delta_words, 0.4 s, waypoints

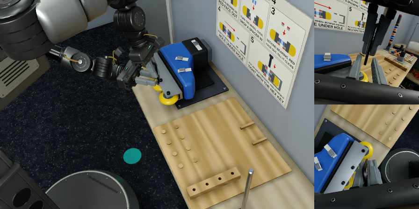R -95 687 756, 23 97 -11, -41 0 -91, 5. L -102 719 758, 91 0 -41, -41 0 -91, 24. Camera 1605, -10 74 66, 99 13 0

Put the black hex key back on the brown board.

R right 0 tipaway 0 close 5 L right 8 near 3 tipaway 0
